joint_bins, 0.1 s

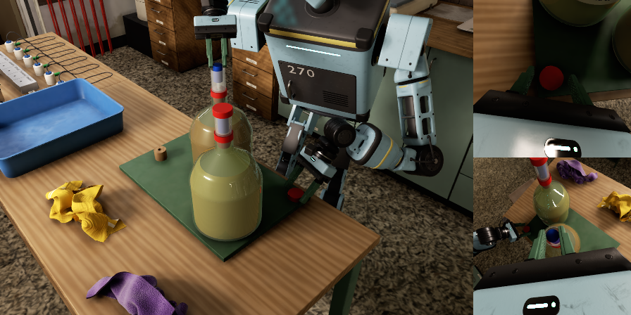R joints 20 135 37 131 -68 38 36, 453 -166 379, 57 36 -74, 54 -84 0, 25. L joints 48 26 -39 128 -157 84 19, 465 87 37, 52 -35 -78, -56 -83 0, 66. Torso joints 359. Base. Camera 1325 372 837, -70 -39 -60, -48 88 -2

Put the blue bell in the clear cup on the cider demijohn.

128 128 128 128 128 128 128 81 128 128 128 128 128 128 128 61 128 128 128 128
